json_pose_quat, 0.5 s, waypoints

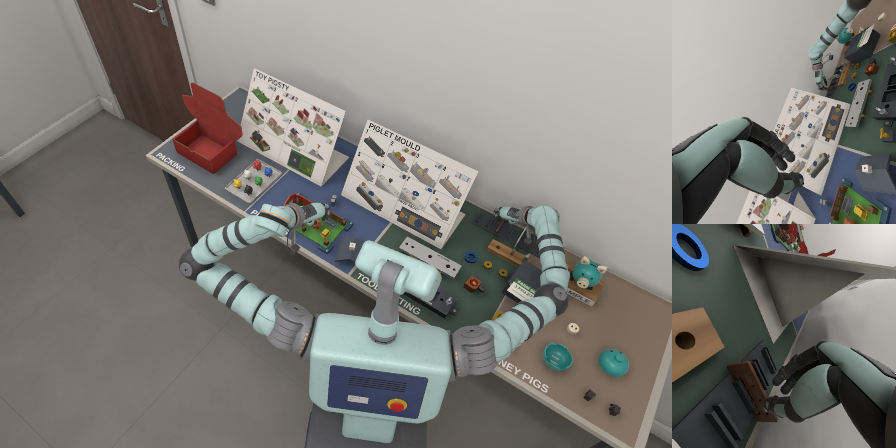R 701 -402 55, 41 -8 -91, 42 90 11, 13, tips 12 26 105, 18 52 105, 3 53 105. L 398 200 333, 42 -5 -91, -58 76 -31, 14, tips 13 -26 105, 18 -52 105, 3 -52 105. Base. Camera -431 66 1420, 60 6 -80, 13 -99 2
{"right": {"position": [0.701, -0.402, 0.055], "rotation": [0.214, 0.221, 0.951, 0.009], "gripper": 0.013, "thumb": [0.012, 0.026, 0.105], "index": [0.018, 0.052, 0.105], "middle": [0.003, 0.053, 0.105]}, "left": {"position": [0.398, 0.200, 0.333], "rotation": [0.192, -0.335, 0.917, -0.099], "gripper": 0.014, "thumb": [0.013, -0.026, 0.105], "index": [0.018, -0.052, 0.105], "middle": [0.003, -0.052, 0.105]}, "base": [0.000, 0.000, 0.000]}

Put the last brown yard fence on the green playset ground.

{"right": {"position": [0.701, -0.400, 0.056], "rotation": [0.215, 0.221, 0.951, 0.009], "gripper": 0.014, "thumb": [0.013, 0.026, 0.105], "index": [0.018, 0.053, 0.105]}, "left": {"thumb": [0.013, -0.025, 0.104], "index": [0.017, -0.053, 0.105]}, "base": [0.000, 0.000, 0.001]}
